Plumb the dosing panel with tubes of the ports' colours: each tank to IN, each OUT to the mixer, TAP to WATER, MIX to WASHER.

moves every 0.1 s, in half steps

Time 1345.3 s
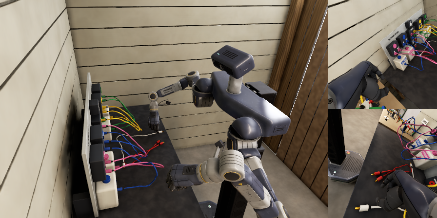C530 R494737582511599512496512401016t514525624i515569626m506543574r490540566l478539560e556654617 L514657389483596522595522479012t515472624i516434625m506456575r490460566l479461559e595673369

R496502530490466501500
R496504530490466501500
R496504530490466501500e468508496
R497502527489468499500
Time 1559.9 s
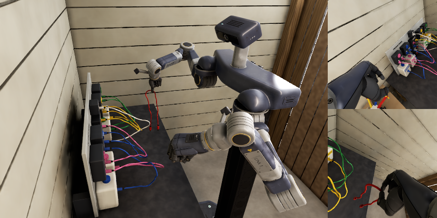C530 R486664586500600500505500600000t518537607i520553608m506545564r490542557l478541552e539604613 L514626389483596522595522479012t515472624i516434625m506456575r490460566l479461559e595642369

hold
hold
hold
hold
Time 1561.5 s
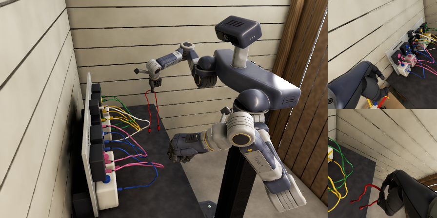C530 R486664586500600500505500600000t518537607i520553608m506545564r490542557l478541552e539604613 L514626389483596522595522479012t515472624i516434625m506456575r490460566l479461559e595642369

hold
R502502493497500500500e495496497
R503506485497502500500e489494496
R503510476494504500500e482500494
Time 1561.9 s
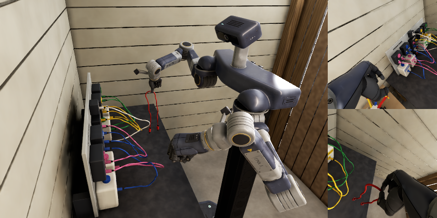C530 R486665584500600498506501600000t518537607i520553608m506545564r490542557l478541552e538604612 L514626389483596522595522479012t515472624i516434625m506456575r490460566l479461559e595642369

R503516466491504502500e479508494
R502522462489504502500e477504491
R502524459487504500500e478492490
R503526463486508502500e481502493
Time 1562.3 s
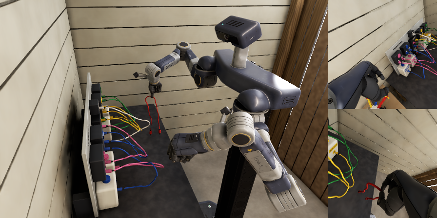C530 R486670574499599490509510599000t518537607i520553608m506545564r490542557l478541552e533604611 L513626389483596522595522479012t515472624i516434625m506456575r490460566l479461559e595642369

R503530473486510502500e490504498
R506532498489510502500e506496500
R507530523490512501500e525494508
R508522546493512501500e540490513
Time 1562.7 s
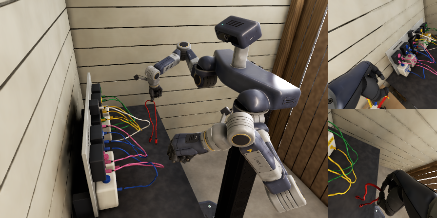C530 R487676574497598482517518597000t518537607i520553608m506545564r490542557l478541552e535604611 L513626389483596522595522479012t515472624i516434625m506456575r490460566l479461559e595642369

R508518562496510501500e547494515
R508516567497508503500e549502514
R505518567498508501500
R505522567500506500500
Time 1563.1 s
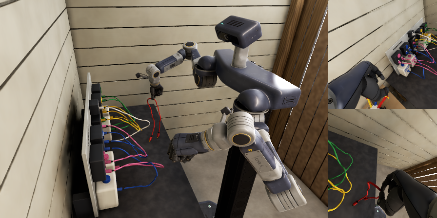C530 R488680587495598480523521595000t518537607i520553608m506545564r490542557l478541552e545604614 L514626389483596522595522479012t515472624i516434625m506456575r490460566l479461559e595642369

R505528570500506500500
R505534570500508500500e528516508
R503540568500508500500e521514506
R502544567501506502500
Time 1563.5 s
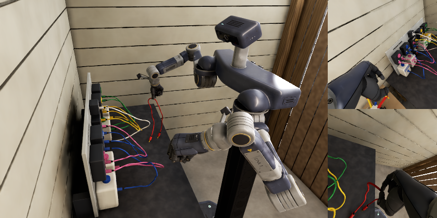C530 R488689604494598479529521593000t518537607i520553608m506545564r490542557l478541552e551607616 L514626389483596522595522479012t515472624i516434625m506456575r490460566l479461559e595642369

R503546566501504502500
R502550561503504500500
R501552560503504500500
R503554558503504500500e500528503
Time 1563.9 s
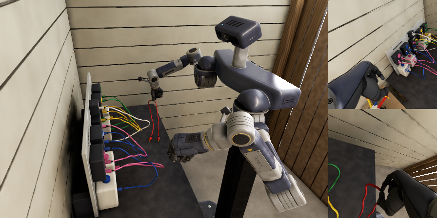C530 R488701618494598481532520593000t518537607i520553608m506545564r490542557l478541552e554614617 L514626389483596522595522479012t515472624i516434625m506456575r490460566l479461559e595642369

R503554556504504499500e490526501
R500556552e490532501
R502560551503502500500e489538499 Le500500500
R502562548504502499500
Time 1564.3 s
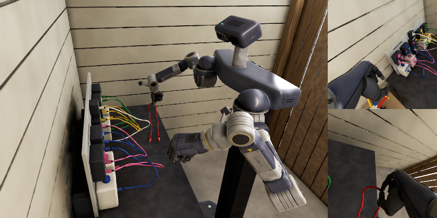C530 R488714630494598483534518592000t518537607i520553608m506545564r490542557l478541552e552621617 L513626389483596522595522479012t515472624i516434625m506456575r490460566l479461559e595642369

R502564546504502499500
R501564544504502499500
R503566540504502499500
R501568536
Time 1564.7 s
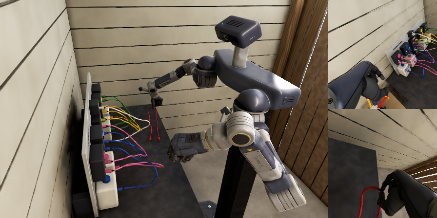C530 R488729639496599485535515592000t518537607i520553608m506545564r490542557l478541552e548632616 L513626389483596522595522479012t515472624i516434625m506456575r490460566l479461559e595642369

R500566531506502500500
R501562526
R501556520504500499500
R503550516504500499500
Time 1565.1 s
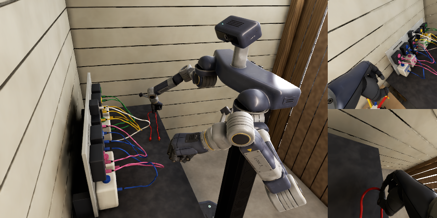C530 R488743645496599488536513593000t518537607i520553608m506545564r490542557l478541552e544642613 L513626389483596522595522479012t515472624i516434625m506456575r490460566l479461559e595642369

R502546511506500500500
R501540507504500499500
R502532506504500499500
R501522504e484512490
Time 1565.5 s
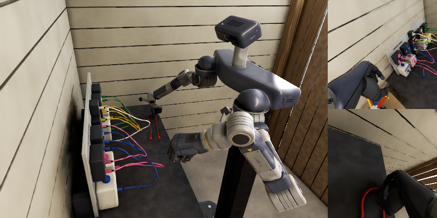C530 R488751647497600491536510593000t518537607i520553608m506545564r490542557l478541552e540649609 L513626389483596522595522479012t515472624i516434625m506456575r490460566l479461559e595642369

R503514503
hold
R502500499502500499500
hold
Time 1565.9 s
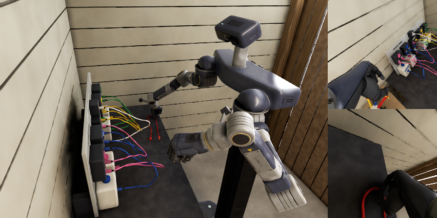C530 R488752647497600492536509593000t518537607i520553608m506545564r490542557l478541552e538650608 L514626389483596522595522479012t515472624i516434625m506456575r490460566l479461559e595642369

hold
hold
R503504500
R503508500i500496498
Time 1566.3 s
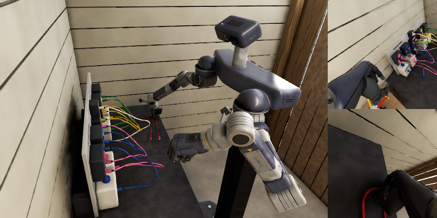C530 R488753647498600492536509593000t518537607i519553608m506545564r490542557l478541552e538650608 L513626389483596522595522479012t515472624i516434625m506456575r490460566l479461559e595642369

Rt500500499i500501499m500499502r500499502l501500501
Rt499492501i498511500m500500506r500499505l500500503
Rt499486500i498518500m500499508r500498507l500499503
Rt499486501i498516500r500499506l501498506
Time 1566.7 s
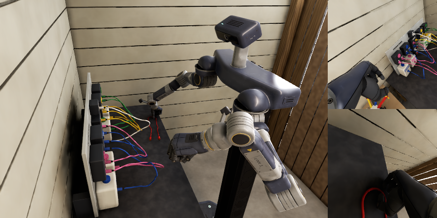C530 R488754647498600492536509593013t517528607i517566608m506544571r490541563l478541555e538651608 L513626389483596522595522479012t515472624i516434625m506456575r490460566l479461559e595642369

Rm500500505r500499504l501498504
Rt500497499
Rt500499499l500500502
Rl500500501
R502490499
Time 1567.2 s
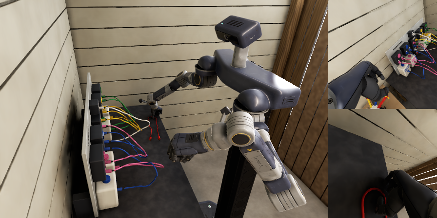C530 R488754647498600492536509593021t517522606i517571608m506544574r490540566l479539559e538651608 L513626389483596522595522479012t515472624i516434625m506456575r490460566l479461559e595642369

R503478497
R503464495500498503500
R503458492500494503500
R501458486500484506500
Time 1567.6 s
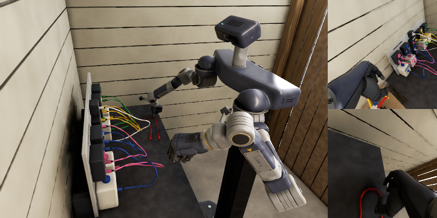C530 R488747646497600492534509594021t517522606i517572608m506544574r490540566l479539559e542646611 L513626389483596522595522479012t515472624i516434625m506456575r490460566l479461559e595642369

R499462480501472510500e538460523
R498466476502466511500
R498466473502466511500
R498466473500466513500
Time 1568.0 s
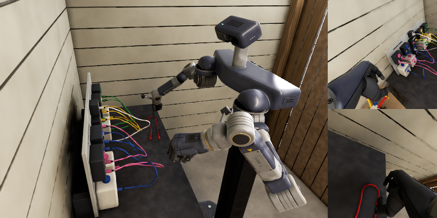C530 R487739641491599492510509599021t517522606i517572608m506544575r490540566l479539559e551638615 L514626389483596522595522479012t515472624i516434625m506456575r490460566l479461559e595642369

R498468476500464513500
R498468476500464513500e541468507
R498466476500466513500
R498466476502466511500
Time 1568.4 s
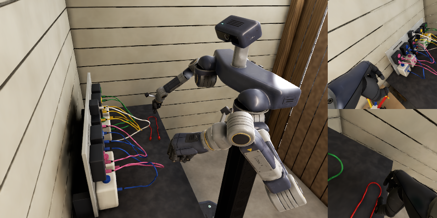C530 R486732635484598489483508598021t517522606i517572608m506544575r490540566l479539559e561631617 L514625389483596522595522479012t515472624i516434625m506456575r490460566l479461559e595642369

R498468476502466511500
R499468477500464513500e533470501
R499466477500464513500e520458502
R496466477500466513500e507448502
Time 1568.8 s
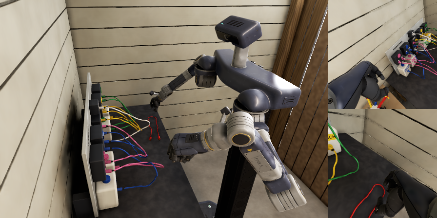C530 R485725630479597485456504590021t517522606i517572608m506544575r490540566l479539559e568624617 L514626389483596522595522479012t515472624i516434625m506456575r490460566l479461559e595642369

R496468477500466513500e500446500
R497474481501472510500e494458500
R501482486500482506500e499470498
R502490493500490503500e497484500
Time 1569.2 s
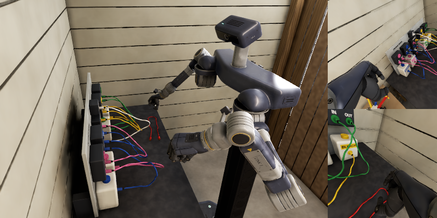C530 R484719626476595482440500580021t517522606i517572608m506544575r490540566l479539559e567615617 L513625389483596522595522479012t515472624i516434625m506456575r490460566l479461559e595642369

Re497496500
hold
hold
hold
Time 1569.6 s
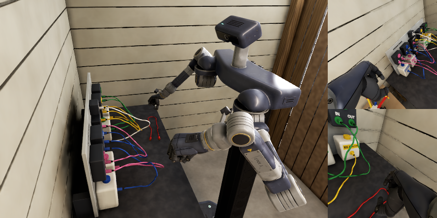C530 R484719626476595481438500578021t517522606i517572608m506544575r490540566l479539559e567614617 L513626389483596522595522479012t515472624i516434625m506456575r490460566l479461559e595642369

Rt501498504i499504506
Rt501490513i498514514
Rt502477517i498526516
Rt498470512i499528509
Rt498476504
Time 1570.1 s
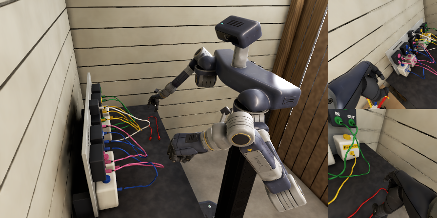C530 R484719626476595481438500578056t518501624i514598625m506544575r490540566l479539559e567614617 L513626389483596522595522479012t515472624i516434625m506456575r490460566l479461559e595642369

Rt497488500i501507499
Rt499496499
hold
hold
B496501500
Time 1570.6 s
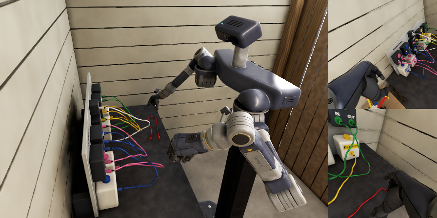C530 R484719626476595481438500578072t515488623i515605624m506544575r490540566l479539559e567614617 L513626389483596522595522479012t515472624i516434625m506456575r490460566l479461559e595642369

B484504501
B471507501
B465508501
B470507501
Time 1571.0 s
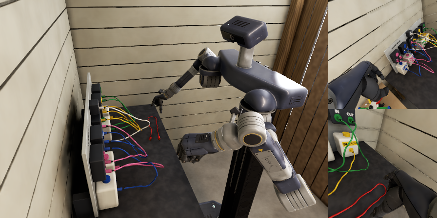C530 R491719625476595481437500578072t515488623i515605624m506544575r490540566l479539559e578614617 L521626389483596522595521479012t515472624i516434625m506456575r490460566l479461559e606642369

B484504501
hold
hold
hold
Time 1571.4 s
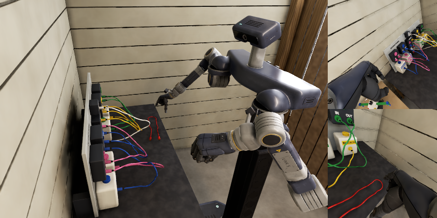C530 R500718625475595481437499578072t515488623i515605624m506544575r490540566l479539559e581614617 L531625389482596522595523480012t515472624i516434625m506456575r490460566l479461559e610642369

hold
hold
hold
hold
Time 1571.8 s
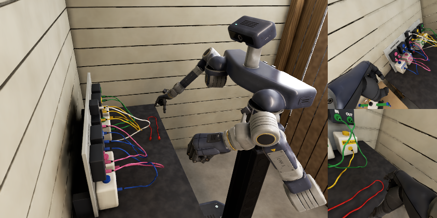C530 R498719625475595481437500578072t515488623i515605624m506544575r490540566l479539559e582614617 L529625389483596522595522479012t515472624i516434625m506456575r490460566l479461559e610642369

hold
hold
hold
R503506500e500508500 L503506500e500508500
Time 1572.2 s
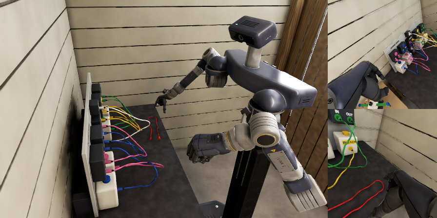C530 R498719625476595481437500578072t515488623i515605624m506544575r490540566l479539559e581614617 L528626389483596522595522479012t515472624i516434625m506456575r490460566l479461559e610642369

R506520500e500522500 L508520501e500522500
R506536500e500538500 L507536499e501538502
R503546500e501550502 L503548500e503546503
R500546500e501548502 L500546500e501544502
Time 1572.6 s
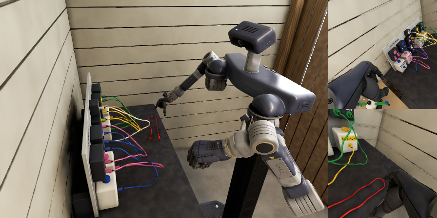C530 R498726625476595481437500578072t515488623i515605624m506544575r490540566l479539559e581622617 L529633389483596522595522479012t515472624i516434625m506456575r490460566l479461559e610650370

R500540500e500542500 L502540499e500542500
R501538502e500538500 L502538499e499540498
R503532500e499534498 L503534500e499536498
R503520500e499520498 L504520502e497524497
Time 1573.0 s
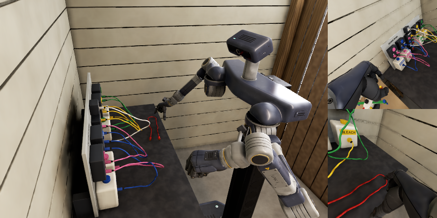C530 R498735625476595481437500578072t515488623i515605624m506544575r490540566l479539559e581631617 L529641389483596522595522479012t515472624i516434625m506456575r490460566l479461559e610659370

L504506499
hold
hold
hold
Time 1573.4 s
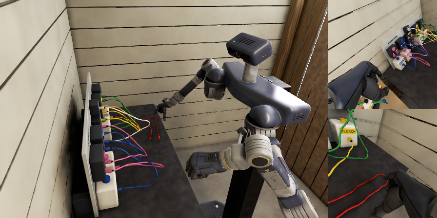C530 R498736625476595481437500578072t515488623i515605624m506544575r490540566l479539559e581632617 L529643389483596522595522479012t515472624i516434625m506456575r490460566l479461559e610660369

hold
R497498487499492498500t500504501i500495501
R491498474500484497500t500509501i500491501
R483496459500476494500t500510501i500489501
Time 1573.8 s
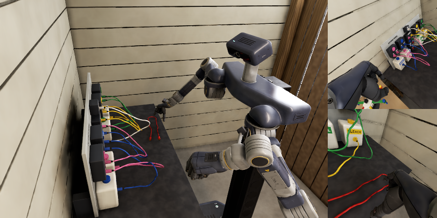C530 R497736621479595479431501573061t515494624i515597626m506544575r490540566l479539559e579631617 L529643389483596522595522479012t515472624i516434625m506456575r490460566l479461559e610660369

R476494447499468493500t500509500i500491499
R473494441499464493500t500512500i500490499
R476498439499462496500t500512500i500489500
R478500434497464497500t500513500i500487500
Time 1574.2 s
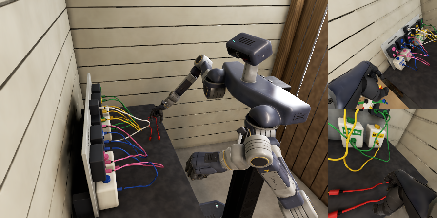C530 R491735608490596474414505551041t515508624i515584625m506544575r490540566l479539559e569626616 L529643389483596522595522479012t515472624i516434625m506456575r490460566l479461559e610660369

R482500436495464497500t500512500i500487500
R483502441489466499500t500511500i500488500
R484508445481470503500t500509500i500489500
R490512451475474505500t500509500i500496500
